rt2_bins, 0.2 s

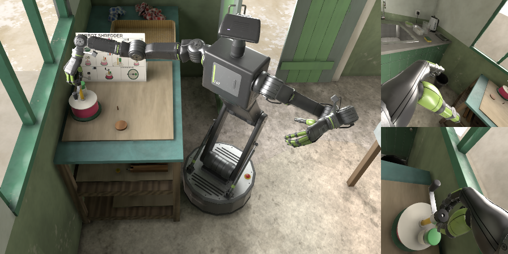R 470 -705 245, 0 1 -100, 100 8 0, 28, tips 15 25 125, 24 68 126, 6 67 126, -10 40 66, -21 39 59. L 233 414 456, 12 -86 -50, -99 -14 1, 96, tips 15 12 123, 21 -106 124, 4 -106 125, -13 -107 122, -28 -104 102. Base. Camera 1261 615 1575, -53 -37 -77, -60 80 3

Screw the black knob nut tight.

0 128 128 128 128 128 117 229 129 147 123 127 118 126 128 118 125 128 128 126 129 128 126 128 128 128 128 128 128 0 128 128 128 128 128 128 128 128 128 128 128 128 128 128 128 128 128 128
